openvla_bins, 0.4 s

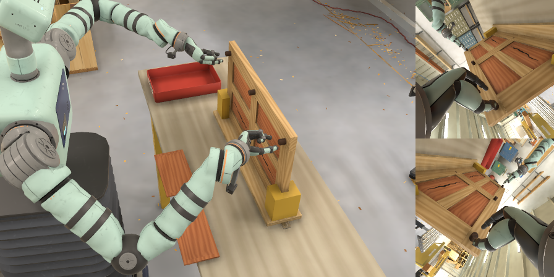R 162 11 1165, 93 1 36, -27 -64 72, 16, tips 12 19 105, 13 59 106, 5 37 63. L 34 -266 1489, 92 4 39, -28 -64 72, 16, tips 13 -19 104, 13 -59 105, 5 -37 63. Base. Camera 1075, 0 -75 -67

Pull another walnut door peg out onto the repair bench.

128 127 127 128 128 128 50 128 128 128 128 128 128 128 128 128 130 119 129 131 133 124 50 128 128 128 128 128 128 128 128 128 128 128 128
